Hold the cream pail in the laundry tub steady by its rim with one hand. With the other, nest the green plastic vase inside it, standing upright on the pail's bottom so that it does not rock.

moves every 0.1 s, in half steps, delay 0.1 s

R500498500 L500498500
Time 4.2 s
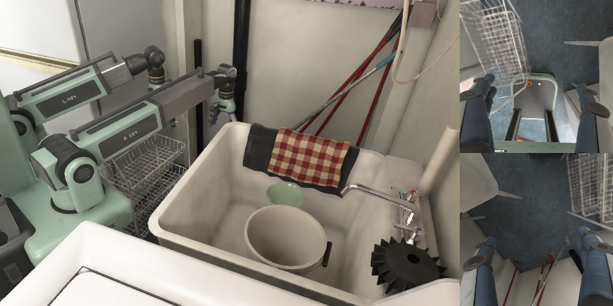C535 R501675543500600500426500567126t500425646i512574647m488574647e484617525 L437658534500600500575500433126t500575646i512426647m488426647e415604523

R500492500 L500492500
R500478500e500480500 L500478500e500480500
R500460500e500462500 L500460500e500462500
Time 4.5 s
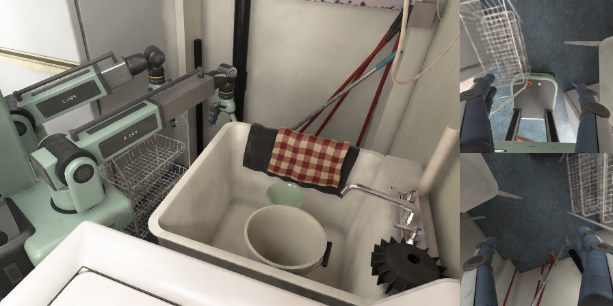C535 R501675544500600500425500567126t500425646i512574647m488574647e484617525 L437658534500600500575500433126t500575646i512426647m488426647e415604524

R498446501e500448500 L500446500e500448500
R498444501e500446500 L500444500e500446500
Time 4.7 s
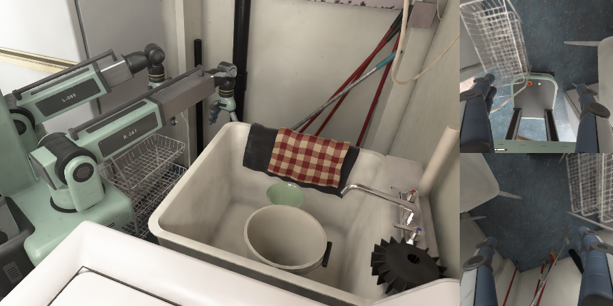C535 R501672544500600500425500567126t500425646i512574647m488574647e484614525 L437655534500600500574500433126t500575646i512426647m488426647e415601524

R498454501e500454500 L497454500e500454500
R500470500 L497470500
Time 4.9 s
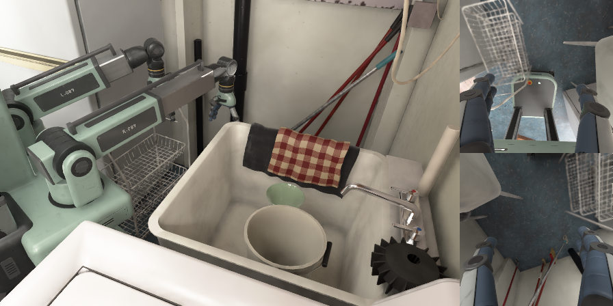C535 R501667544500600500425500567126t500425646i512574647m488574647e484609525 L437650534500600500574500433126t500575646i512426647m488426647e415596524

hold
L500496500
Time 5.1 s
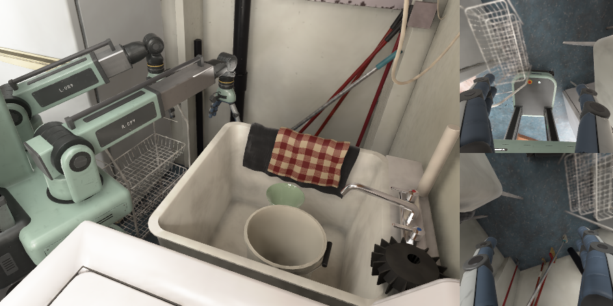C535 R501664544500600500425500567126t500425646i512574647m488574647e484606525 L437647534500600500574500433126t500575646i512426647m488426647e415593523

hold
hold
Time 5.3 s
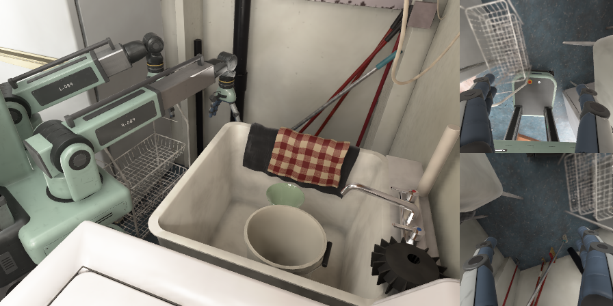C535 R501664544500600500425500567126t500425646i512574647m488574647e484606525 L436647534500600500574500433126t500575646i512426647m488426647e415593523

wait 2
Rt500496498i500504498m500504498
Rt500487492i500514493m500514493
Rt500479486i500523487m500523487
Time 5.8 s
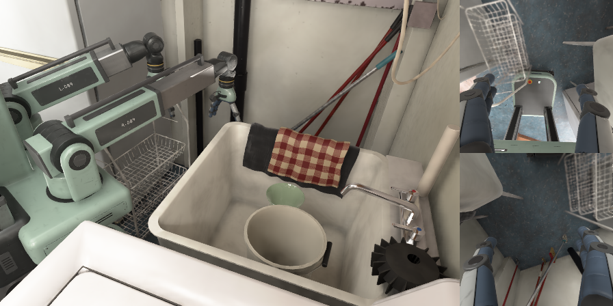C535 R501664544500600500425500567126t500425645i512574647m488574647e484606525 L437647534500600500574500433126t500575646i512426647m488426647e415593523

Rt500477482i500524484m500524484
Ri500517487m500517487
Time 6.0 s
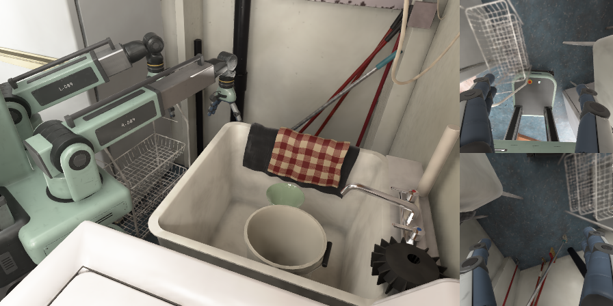C535 R501664544500600500425500567126t500415639i512585641m488585641e484606525 L437647534500600500574500433126t500575646i512426647m488426647e415593523

hold
hold
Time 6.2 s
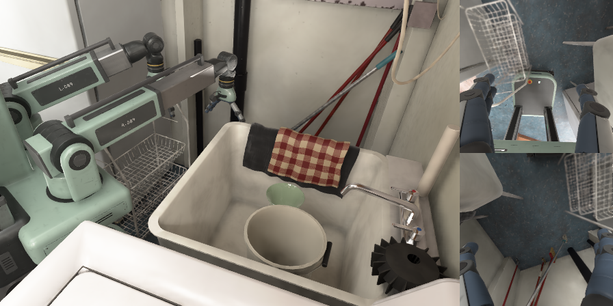C535 R501664544500600500425500567126t500402629i512598632m488598632e484606525 L437647534500600500574500433126t500575646i512426647m488426647e415593523

hold
R502486499t500505504i500494503m500494503
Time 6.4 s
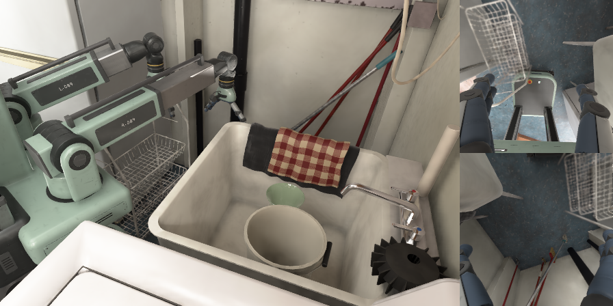C535 R501664544500600500425500567126t500399626i512600630m488600630e484606525 L437647534500600500574500433126t500575646i512426647m488426647e415593523

R506470498
R514444492t500505504i500494503m500494503
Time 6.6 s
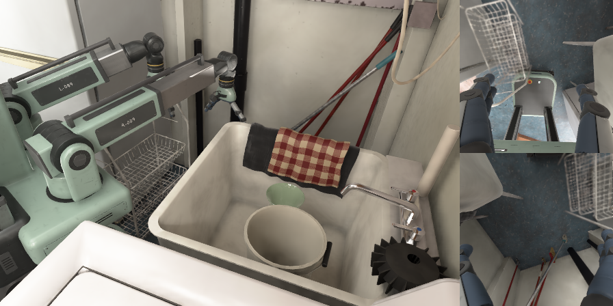C535 R501663544500600500425500567126t500400627i512597632m488597632e484605525 L437647534500600500574500433126t500575646i512426647m488426647e415593523

R521422481t500504504i500497501m500497501
R532398460502502499500i500499501m500499501
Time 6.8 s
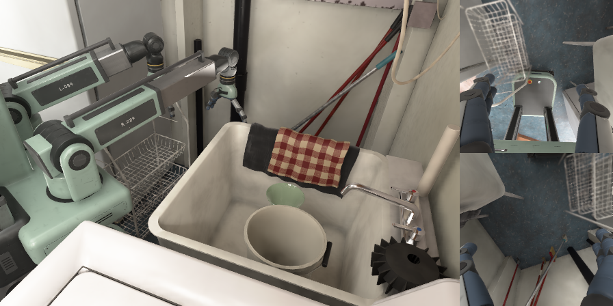C535 R502658543500600500425500567126t500403630i512593634m488593634e485602525 L437647534500600500574500433126t500575646i512426647m488426647e415593523

R538386435t500503503
R545390405502504499500t500501500i500498501m500498501
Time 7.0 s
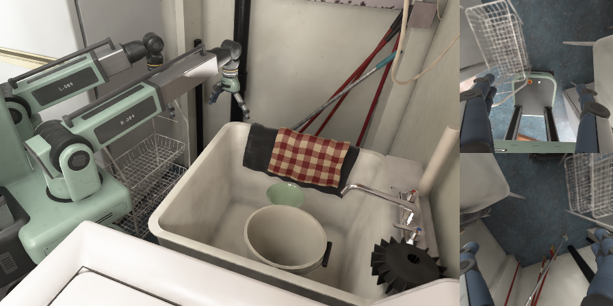C535 R505650539500600501426500567126t500405632i512592634m488592634e487596523 L437647534500600500574500433126t500575646i512426647m488426647e415593524

R545404382t500501501i500499500m500499500
R546428363500504497500
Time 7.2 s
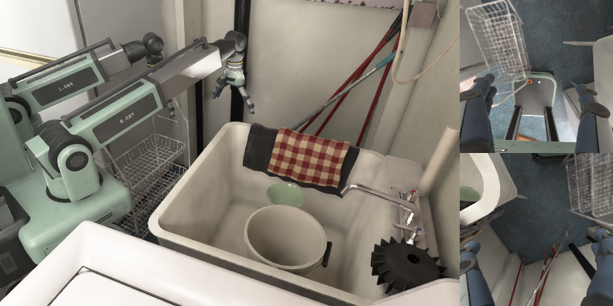C535 R509640531501600501426500568126t500406632i512591635m488591635e490587516 L437647534500600500574500433126t500575646i512426647m488426647e415593524

R546450353500504497500i500501499m500501499
R546474346500504497500
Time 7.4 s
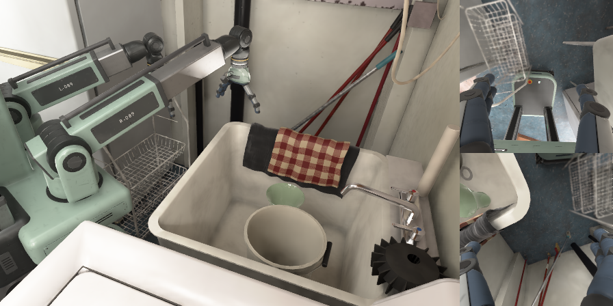C535 R513634520501600502427500568126t500406633i512591635m488591635e493582507 L437647534500600500574500433126t500575646i512426647m488426647e415593524

R546496343502504499500
R547518345502504499500
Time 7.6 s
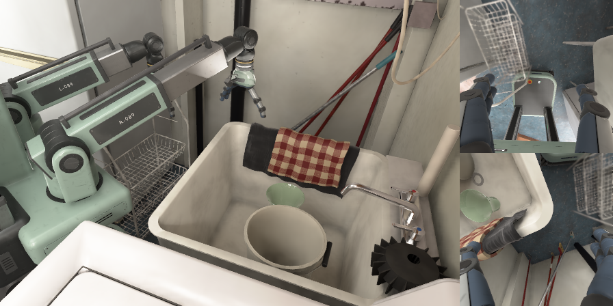C535 R517633507502600502428500569126t500406633i512591635m488591635e495580495 L437647534500600500575500433126t500575646i512426647m488426647e415593524

R549536351500506497500
R554558360500506497500
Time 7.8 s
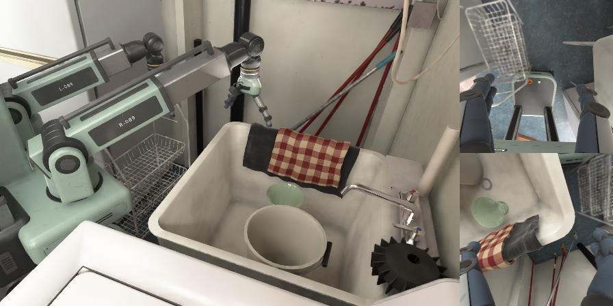C535 R521634493502600503429499570126t500406633i512591635m488591635e498581483 L437647534500600500574500433126t500575646i512426647m488426647e415593524

R561574370
R570590388500504497500
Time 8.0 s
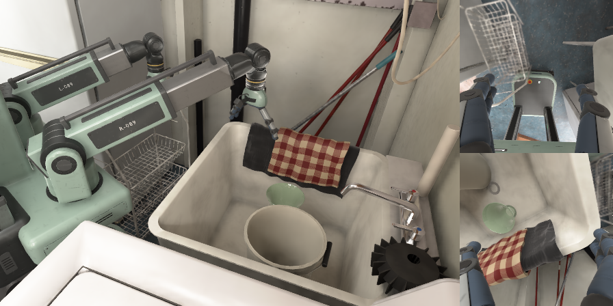C535 R525639482503600503430500571126t500406633i512591635m488591635e500584473 L437647534500600500574500433126t500575646i512426647m488426647e415593524

R579602406500504497500
R588610427
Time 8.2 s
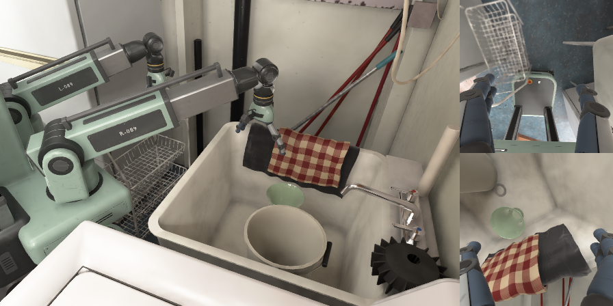C535 R531647472504600504431500572126t500406633i512591635m488591635e505590464 L437647534500600500574500433126t500575646i512426647m488426647e415593524

R592612446500502497500
R588600467500502497500
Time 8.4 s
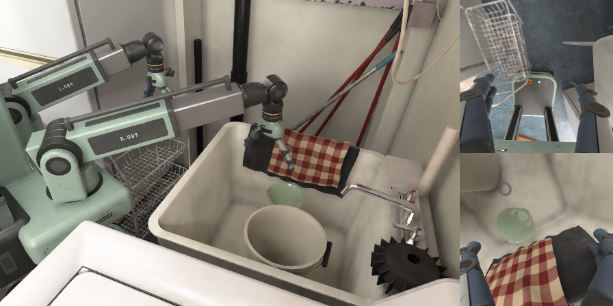C535 R539657466504600504431500573126t500406633i512591635m488591635e511598458 L437647534500600500574500433126t500575646i512426647m488426647e415593524

R577584481
R558560493
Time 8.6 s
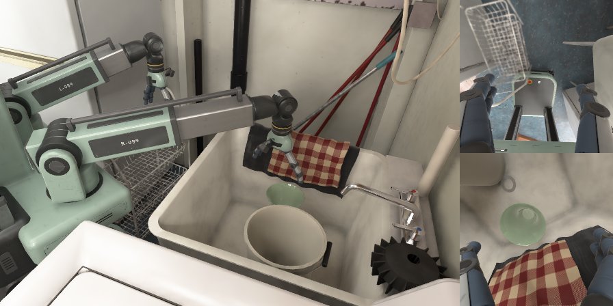C535 R546666463504600504432500573126t500406633i512591635m488591635e518606455 L437647534500600500574500433126t500575646i512426647m488426647e415593523

R542540498
R524522499
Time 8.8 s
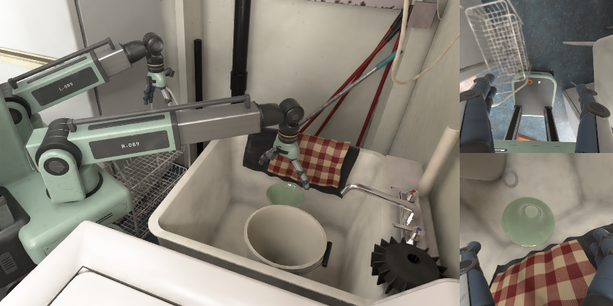C535 R551671462504600504432500573126t500406633i512591635m488591635e523611454 L437647534500600500574500433126t500575646i512426647m488426647e415593523

hold
hold
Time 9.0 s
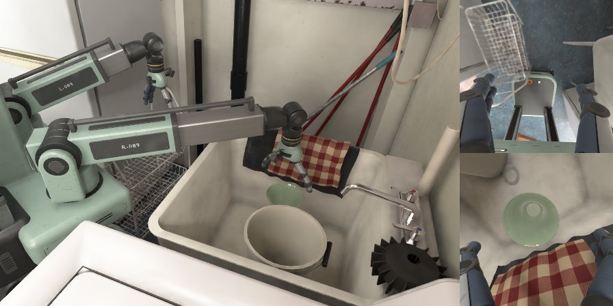C535 R553673462505600504432500573126t500406633i512591635m488591635e526613454 L437647534500600500574500433126t500575646i512426647m488426647e415593523

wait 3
R500496503
R498494504
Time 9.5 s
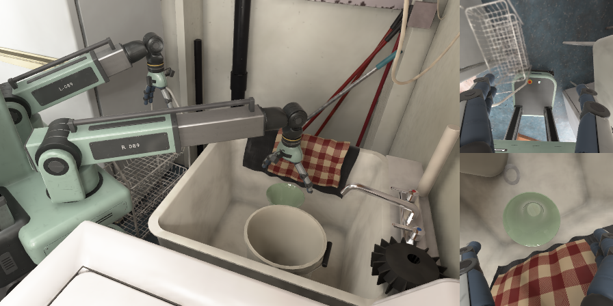C535 R554673462505600504432500573126t500406633i512591635m488591635e526613454 L437647534500600500574500433126t500575646i512426647m488426647e415593523

hold
hold
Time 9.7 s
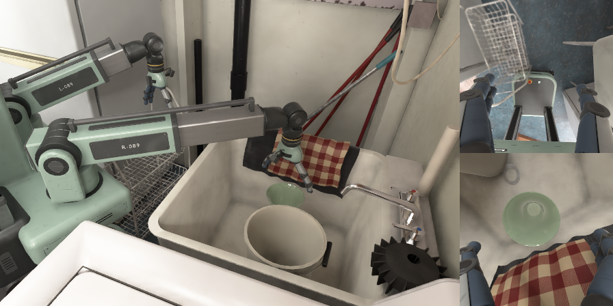C535 R554673462505600504432500573126t500406633i512591635m488591635e526613455 L437647534500600500574500433126t500575646i512426647m488426647e415593524

hold
R499504498t500505504i500496504m500496504
R500514497
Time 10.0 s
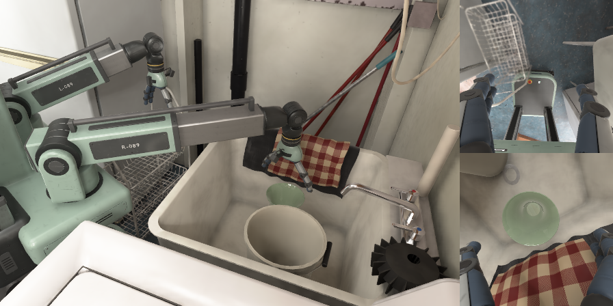C535 R553673463505600504432500573126t500406633i512591635m488591635e526613455 L437647534500600500574500433126t500575646i512426647m488426647e415593524

R502530493t500505504
R504544492t500506504i500494504m500494504
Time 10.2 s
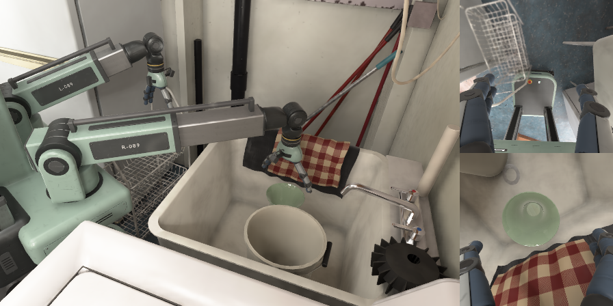C535 R553673462505600504432500573126t500409636i512589637m488589637e526614455 L437647534500600500574500433126t500575646i512426647m488426647e415593523

R503554490t500504502i500496502m500496502
R502560493t500510505i500491504m500491504
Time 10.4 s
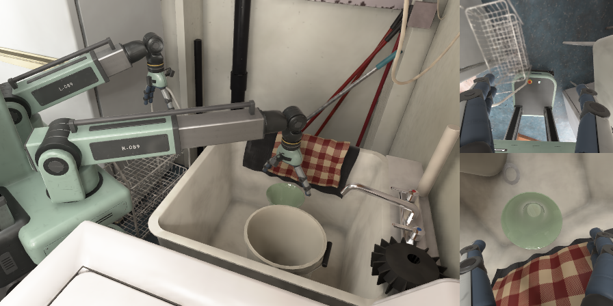C535 R554677462505600504432500573126t500412638i512587639m488587639e526617454 L437647534500600500574500433126t500575646i512426647m488426647e415593523

R502560496t500502501i500498501m500498501
R502554499t500507504i500494503m500494503
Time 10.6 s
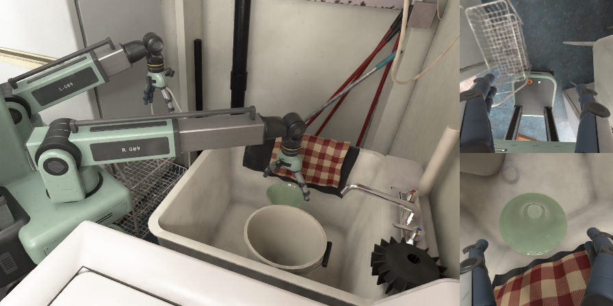C535 R554682461505600504432500573126t500416639i512583641m488583641e527621453 L437647534500600500574500433126t500575646i512426647m488426647e415593523

R500542500t500511505i500491504m500491504
R498530501t500497499i500503499m500503499
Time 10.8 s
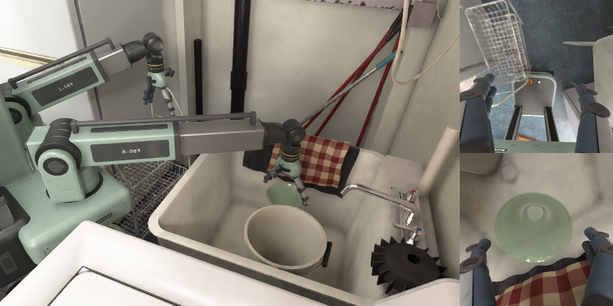C535 R554687461505600504432500573126t500418641i512581642m488581642e527625453 L437647534500600500574500433126t500575646i512426647m488426647e415593523

Rt500494497i500504498m500504498
hold
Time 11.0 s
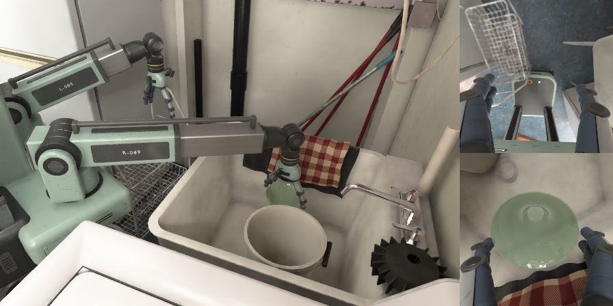C535 R554690461505600504432500573126t500424644i512577644m488577644e527628453 L437647534500600500574500433126t500575646i512426647m488426647e415593523

hold
Ri500501500m500501500
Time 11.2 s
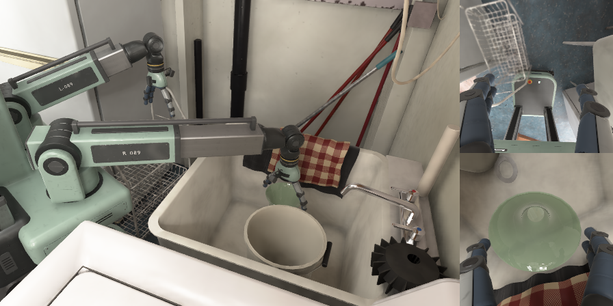C535 R554691461505600504432500573126t500417640i512582641m488582641e527629453 L437647534500600500574500433126t500575646i512426647m488426647e415593523

R500498500
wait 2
Rt500506504i500494504m500494504
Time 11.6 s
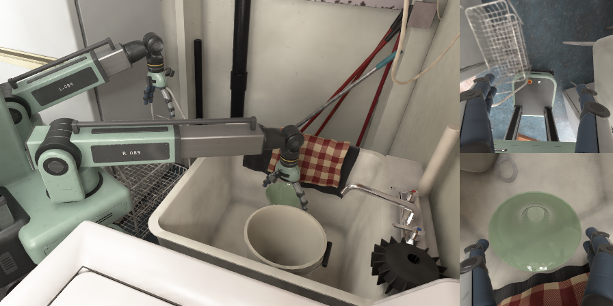C535 R554691461505600504432500573126t500415640i512583641m488583641e527629453 L437647534500600500574500433126t500575646i512426647m488426647e415593523

Rt500512506i500488505m500488505
Ri500487505m500487505
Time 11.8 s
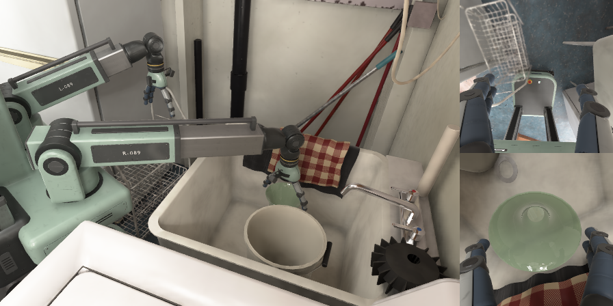C535 R554691461505600504432500573126t500418641i512581643m488581643e527629453 L437647534500600500574500433126t500575646i512426647m488426647e415593523

Rt500510503i500488503m500488503
hold
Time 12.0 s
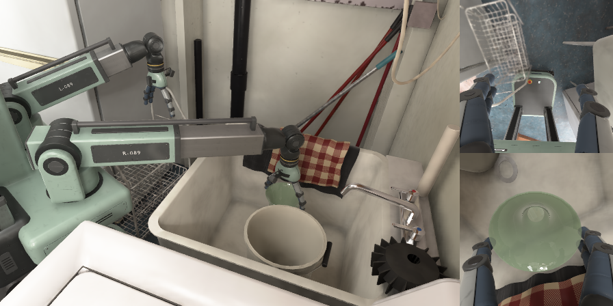C535 R554691461505600504432500573126t500425645i512572646m488572646e527629453 L437647534500600500574500433126t500575646i512426647m488426647e415593523

Rt500495498i500498501m500499501
Rt500498500i500497502m500497502
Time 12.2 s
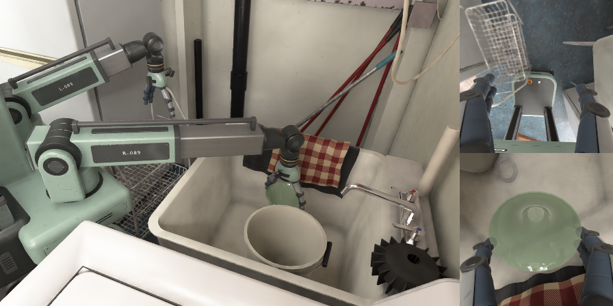C535 R554691461505600504432500573126t500426644i512570646m488570646e527629453 L437647534500600500574500433126t500575646i512426647m488426647e415593523

Rt500503502i500494502m500494502
Rt500509503i500493502m500491502
Ri500496501m500494501
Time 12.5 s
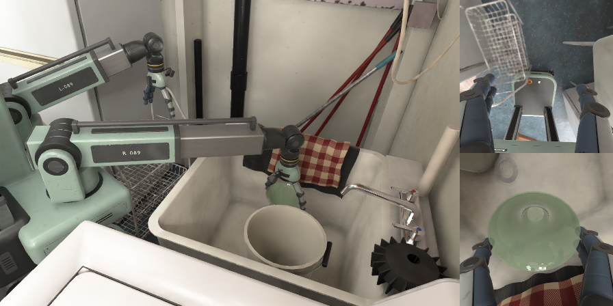C535 R554691461505600504432500573126t500423644i512568647m488568647e527629453 L437647534500600500574500433126t500575646i512426647m488426647e415593523

Rt500513505i500493501m500491501
Ri500492501m500490501
R498498501501500502500
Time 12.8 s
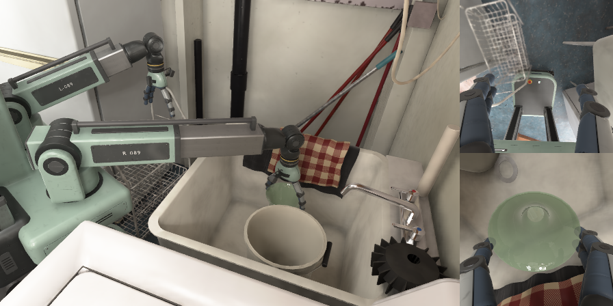C535 R554691461505600504432500573126t500425644i512568647m488568647e527629453 L437647534500600500574500433126t500575646i512426647m488426647e415593523

Rt500511504
hold
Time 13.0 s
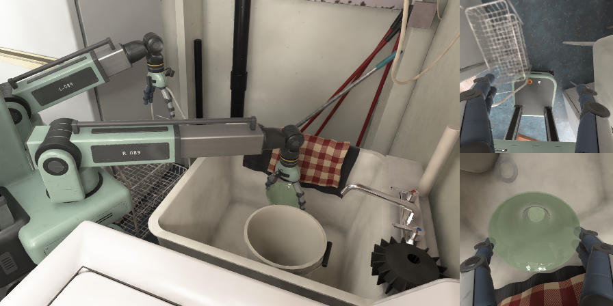C535 R554691461505600504432500573125t500424645i512567647m488566647e527629453 L437647534500600500574500433126t500575646i512426647m488426647e415593523

hold
R498488497500502500500 L505496491t500488500i500512500m500512500
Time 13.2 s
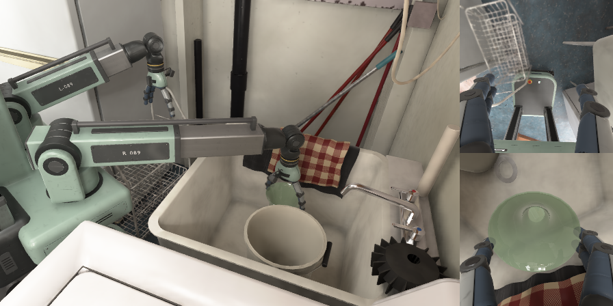C535 R554691461505600504432500573125t500424645i512567647m488566646e527629453 L437647534500600500574500433126t500575646i512426647m488426647e415593523

R498474494500504500500 L516492478
R497456490500508500500 L529486460t500489500i500511500m500511500
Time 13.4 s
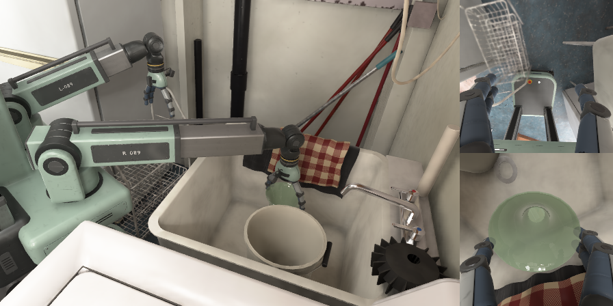C535 R554691461505600504432500574125t500424645i512567647m488566646e527629453 L437647533500600500575500433120t500569646i512432647m488432647e415593523

R496440488500510500500 L542480443t500493499i500510499m500510499
R494418482500512500500 L559474419499500498500t500494500i500511500m500511500
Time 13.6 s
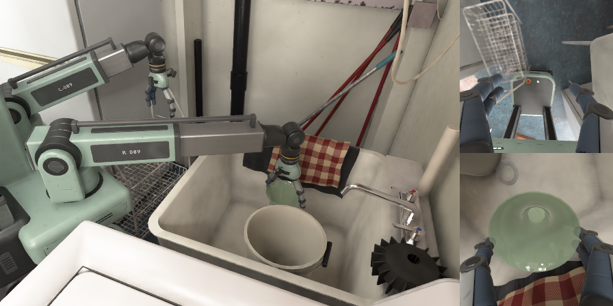C535 R554687460505600504434500575125t500424645i512567647m488566646e527626452 L440645530500600500574500433107t500563646i512438647m488438647e417592521

R494396476500514500500 L574468403t500494500i500511500m500511500
R498372471500516500500 L586464388498500497500t500494500i500512500m500512500
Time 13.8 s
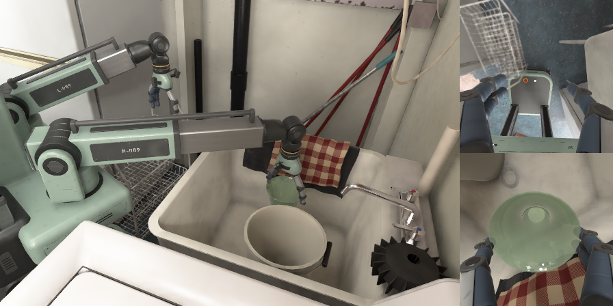C535 R554680458505600504437500577125t500424645i512567647m488566646e526621451 L445643523500600500575500433097t500559646i512445647m488445647e421590516

R500356467500518500500 L592464384t500493500i500512500m500512500
R503346465500520500500 L594464382495500496500t500492500i500512500m500512500
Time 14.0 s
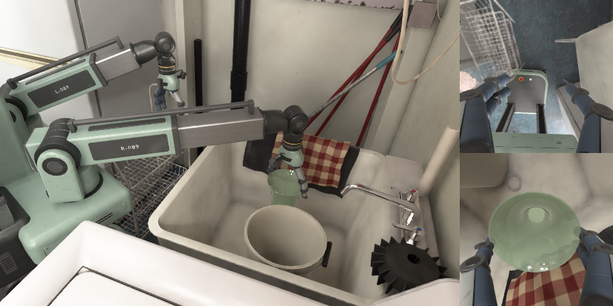C535 R553670456505600504441500580125t500424645i512567647m488566646e526613449 L452640513501600500575499433087t500556646i512452647m488452647e427588510

R503344462500520500500 L596466383494502495500t500492500i500512500m500512500
R506344455500520500500 L596468383492502493500t500491500i500512500m500512500
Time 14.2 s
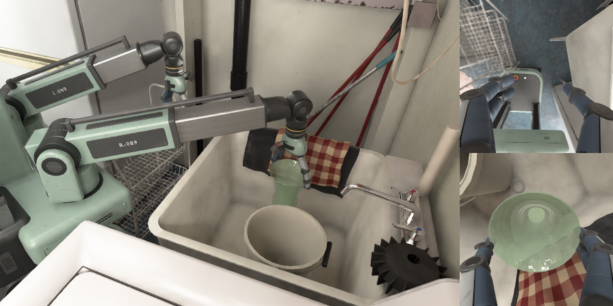C535 R554657453505600504445500584125t500424645i512567647m488566646e526602447 L460637503501600499574498433075t500551646i512459647m488459647e434585502

R507346450500518500500i500494501 L596472383493502490500t500491500i500511500m500511500
R502352438500518500500 L595478381493500490500t500491500i500505500m500505500
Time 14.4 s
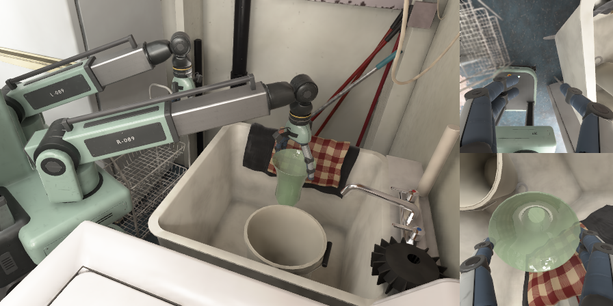C535 R554644449506600504450500587125t500424645i512567647m488566646e526591444 L469635493503600497574496433064t500546646i512466647m488466647e442583495

R499362423498518501500 L594484380491500489500t500491500i500504500m500504500
R488380403498518501500 L593490378489500489500t500488500
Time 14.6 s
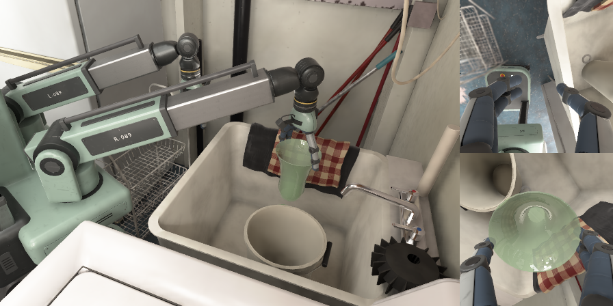C535 R555631443506600503455500589125t500424645i512567646m488566646e527580440 L477633483506600495574492433055t500541646i512469647m488469647e448581487

R479402385500518500500 L593498378487502487500t500497499i500505499m500505499
R469436368500516500500 L590506378485502484500t500489498i500511498m500511498
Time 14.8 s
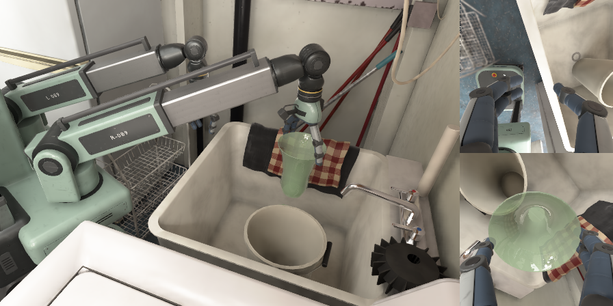C535 R554621435506600503460500592125t500424645i512567646m488566646e527571434 L485633472509599492573488433047t500534646i512470647m488470647e454580480

R462464360500516500500 L587516377484502482500t500496499i500502499m500502499
R461490364498514501500 L583526375483502481500t500489498i500505499m500505499
